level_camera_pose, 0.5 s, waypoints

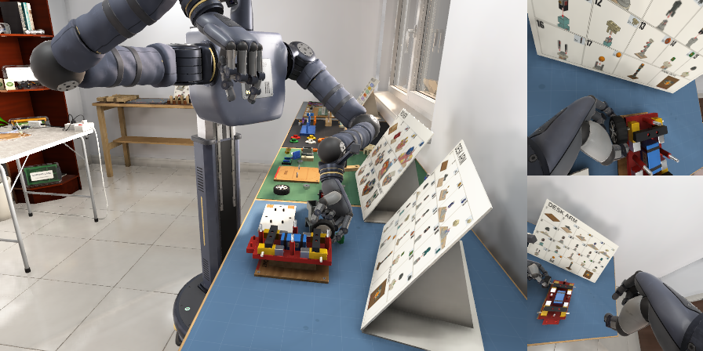R -39 74 642, 0 100 0, 83 0 -56, 16, tips 15 25 124, 15 69 126, 6 44 74, -10 40 66, -22 39 59. L 144 407 768, -59 45 -67, -69 -71 13, 31, tips 16 -15 124, 16 -79 125, 6 -45 62, -10 -43 55, -22 -42 51. Base. Camera 1216, 0 33 94, 100 0 0
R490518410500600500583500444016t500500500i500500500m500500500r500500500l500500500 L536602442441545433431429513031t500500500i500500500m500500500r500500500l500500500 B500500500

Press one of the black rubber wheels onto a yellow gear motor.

L535602439441549435430429511016t504465490i502534490r500501500l501501500
